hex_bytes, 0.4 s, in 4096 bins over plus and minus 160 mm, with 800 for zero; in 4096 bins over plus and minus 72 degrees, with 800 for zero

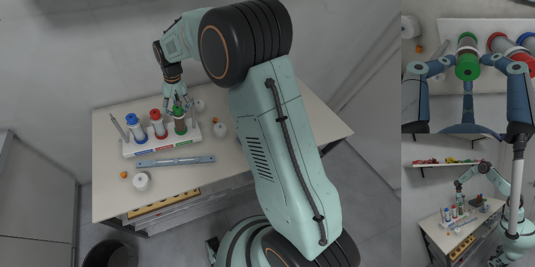R -98 553 515, 0 100 0, -97 0 25, 47, tips 0 -31 147, 28 16 147, -27 16 147. Base. Head -19 55. Camera 747, 0 82 57, 100 0 0

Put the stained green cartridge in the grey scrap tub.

800800800800800800D4B8008128017C37E08008387E1800800800800800800
